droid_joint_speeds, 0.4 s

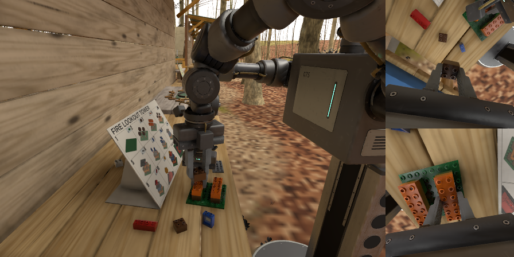R joints 96 -1 -113 91 -66 5 -72, 487 -9 803, 0 1 -100, 96 -27 0, 31. L joints 124 19 -125 107 -59 24 -77, 511 171 963, 0 0 -100, -95 -31 0, 31. Torso joints 668. Base. Camera 557 622 1237, -7 -94 -34, -100 7 1

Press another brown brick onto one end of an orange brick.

[0.00, 0.00, 0.00, 0.01, 0.00, -0.01, 0.01, 0.55, 0.00, 0.00, 0.00, 0.01, 0.00, 0.00, 0.00, 1.00, 0.000, 0.000, 0.000, 0.000]
